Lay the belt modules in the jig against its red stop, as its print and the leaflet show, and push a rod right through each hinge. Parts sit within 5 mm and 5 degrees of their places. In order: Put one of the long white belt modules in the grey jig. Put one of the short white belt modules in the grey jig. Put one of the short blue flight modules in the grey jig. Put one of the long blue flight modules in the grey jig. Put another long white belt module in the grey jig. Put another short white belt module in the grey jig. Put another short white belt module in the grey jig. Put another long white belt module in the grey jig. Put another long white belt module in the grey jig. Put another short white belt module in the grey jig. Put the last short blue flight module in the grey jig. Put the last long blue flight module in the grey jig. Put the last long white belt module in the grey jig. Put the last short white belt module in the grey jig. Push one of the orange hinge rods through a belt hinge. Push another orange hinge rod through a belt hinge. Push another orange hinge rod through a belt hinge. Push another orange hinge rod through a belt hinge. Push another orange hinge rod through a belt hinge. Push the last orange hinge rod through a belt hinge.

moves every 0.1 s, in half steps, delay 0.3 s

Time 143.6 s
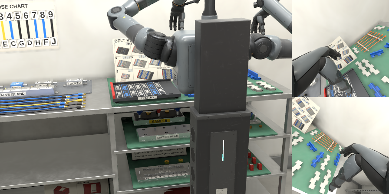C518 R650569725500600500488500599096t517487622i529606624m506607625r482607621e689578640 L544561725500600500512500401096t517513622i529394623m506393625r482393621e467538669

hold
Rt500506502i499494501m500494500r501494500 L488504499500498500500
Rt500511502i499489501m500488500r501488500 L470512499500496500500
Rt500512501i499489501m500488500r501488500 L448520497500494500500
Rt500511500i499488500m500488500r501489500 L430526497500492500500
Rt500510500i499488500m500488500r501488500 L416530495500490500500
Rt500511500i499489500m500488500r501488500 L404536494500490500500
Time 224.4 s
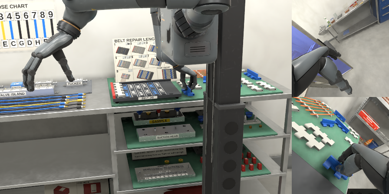C518 R554638707500600500596500527001t517538623i524555625m506554624r487551621e514510723 L433562484500600501585500552096t517513622i529394623m506393625r482393621e541508476

R413474485
R395492485
R393500487
R391502485
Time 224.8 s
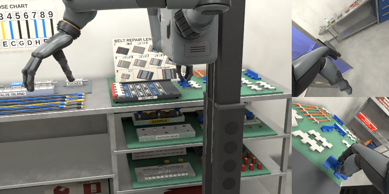C518 R546625706500600500596500526001t517538623i524555625m506554624r487551621e507495714 L433562483500600501585500552096t517513622i529394623m506393625r482393621e541508476

R391502483500498500500
R391502483
R393502483500500500500
R393502483
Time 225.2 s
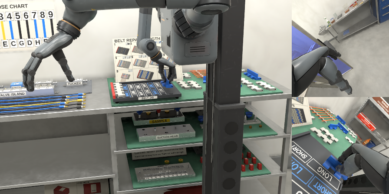C518 R526624703500600500596500527001t517538623i524555625m506554624r487551621e507493713 L433562484500600501585500552096t517513622i529394623m506393625r482393621e541508476

R395502485498500500500m500497499
R409508489
R423512488
R443516490
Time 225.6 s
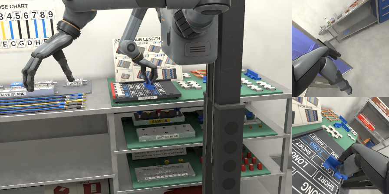C518 R499625699501600500596499527001t517538623i524555625m506554624r487551621e509504720 L433562483500600501585500552096t517513622i529394623m506393625r482393621e541508476

R460516494
R480510496
hold
hold
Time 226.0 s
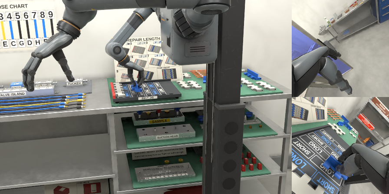C518 R484627697502600499596498528001t517538623i524555625m506554624r487551621e511523726 L433562484500600501585500552096t517513622i529394623m506393625r482393621e541508476

R502500500
R498502500
R490510497500502498500
R484518494498504496500
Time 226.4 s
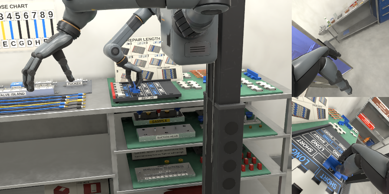C518 R482628696501600499596499528001t517538623i524555625m506554624r487551621e511527726 L433562484500600501585500552096t517513622i529394623m506393625r482393621e541508476

R483518492
R485514492
R490508495502500500500
hold
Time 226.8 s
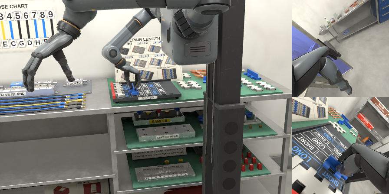C518 R480630696503600499596497526001t517538623i524555625m506554624r487551621e510532726 L433562483500600501585500552096t517513622i529394623m506393625r482393621e541508476

R500500500500500500500
R500500500
R498500500
R494500499500498500500
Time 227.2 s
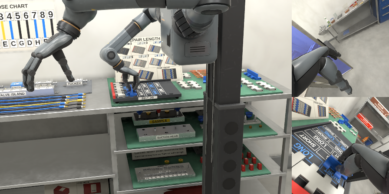C518 R478632695504600499596497526001t517538623i524555625m506554624r487551621e509537726 L433562483500600501585500552096t517513622i529394623m506393625r482393621e541508476

R490502497
R490502497498498500500
R488500497
R484500496
R482502498
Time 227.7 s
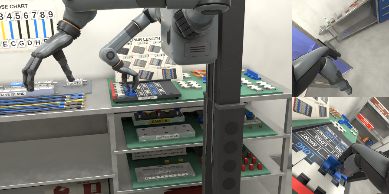C518 R477632695504600499596497527001t517538623i524555625m506554624r487551621e509538726 L433562484500600501585500552096t517513622i529394623m506393625r482393621e541508476

R484502498
R488500497t501514495i499490496m500498499r500497499
Rt500505499i500496499m500499500r500499500
R498502500t500499500i500501500m500501500r500501500
